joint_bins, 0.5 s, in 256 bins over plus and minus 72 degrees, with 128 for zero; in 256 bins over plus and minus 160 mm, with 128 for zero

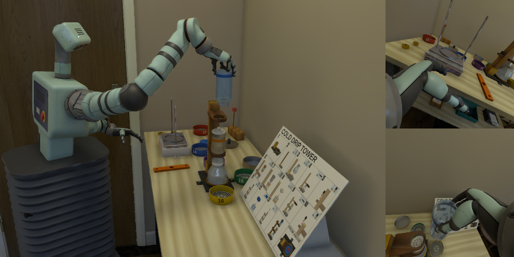R joints 57 104 -7 82 116 -113 104, 457 -558 1293, 40 24 -88, 51 -86 0, 39, tips 12 5 106, 12 74 107, 5 38 53. L joints -4 16 -36 133 27 -53 88, 333 -23 877, 8 -92 -39, -99 -13 11, 81, tips 13 10 103, 18 -89 104, 3 -90 105. Torso joints 235. Base. Camera -382 -1583 1570, 53 77 -35, 83 -56 0

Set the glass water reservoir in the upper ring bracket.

114 141 112 147 130 172 115 75 128 128 128 128 128 128 128 128 128 128 128 128 128 128 128 128 255 128 128 128 128 128 128 128 128 128 129 128 128 128
